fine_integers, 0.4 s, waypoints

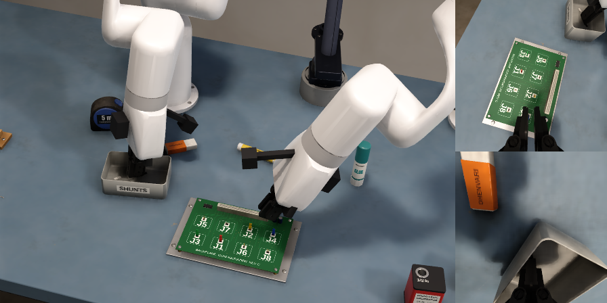R 317 -355 33, 8 -13 -99, 86 50 0, 0. L 446 -99 87, -1 -43 -90, -99 -11 7, 8. Camera 1351 -143 996, -75 -3 -66, -8 100 4
31724,-35489,3255,14961,26070,-1143,0,44631,-9934,8725,20759,-18297,4033,800

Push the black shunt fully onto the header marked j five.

31625,-35519,3120,14969,26071,-1176,0,47037,-12463,12884,25607,-7962,4208,900
